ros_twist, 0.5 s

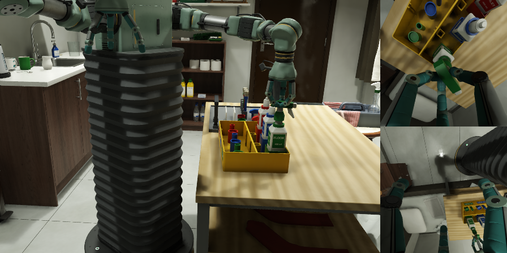R 338 -346 438, 0 0 -100, 0 100 0, 142, tips 0 -82 147, 71 41 147, -71 41 147. L 628 125 237, -2 7 -100, -31 95 7, 13, tips 0 22 146, 7 -9 142, -7 -9 142. Base. Camera 1130 -933 525, -62 72 -31, 75 66 1

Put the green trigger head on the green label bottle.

right_twist: {linear: {x: 0.000, y: 0.000, z: 0.000}, angular: {x: 0.00, y: 0.00, z: 0.00}}
right_gripper: {position: 0.142}
right_thumb: {thumb_x: 0.000, thumb_y: 0.000, thumb_z: 0.000}
right_index: {index_x: 0.000, index_y: 0.000, index_z: 0.000}
right_middle: {middle_x: 0.000, middle_y: 0.000, middle_z: 0.000}
left_twist: {linear: {x: -0.012, y: 0.005, z: -0.001}, angular: {x: 0.00, y: 0.00, z: -2.07}}
left_gripper: {position: 0.000}
left_thumb: {thumb_x: 0.000, thumb_y: 0.004, thumb_z: 0.002}
left_index: {index_x: 0.004, index_y: -0.003, index_z: 0.002}
left_middle: {middle_x: -0.006, middle_y: -0.004, middle_z: 0.003}
cmd_vel: {linear: {x: 0.000, y: 0.000}, angular: {z: 0.000}}
